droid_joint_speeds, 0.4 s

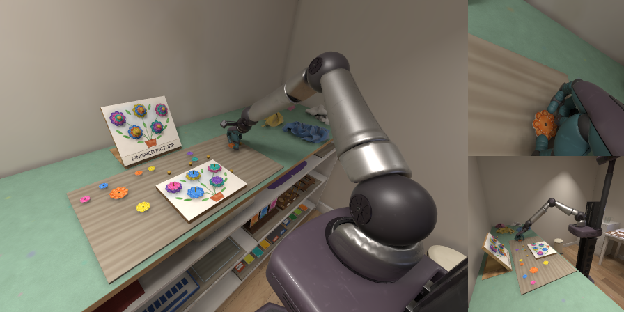R joints 25 66 23 69 -56 16 36, 735 -115 9, 0 0 -100, 99 -14 0, 21, tips 17 20 107, 17 70 108, 6 43 74, -10 40 66, -21 39 59. Torso joints 743. Base. Camera -3 366 542, 69 -47 -56, -51 -86 9

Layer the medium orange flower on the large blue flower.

[0.00, 0.00, 0.00, 0.00, 0.00, 0.00, 0.00, 0.94, 0.000, 0.017, -0.004, 0.002, -0.014, -0.006, 0.000, 0.000, -0.012, 0.000, 0.000, -0.010, 0.001, 0.002, -0.007, 0.000, 0.000, 0.000, 0.000]
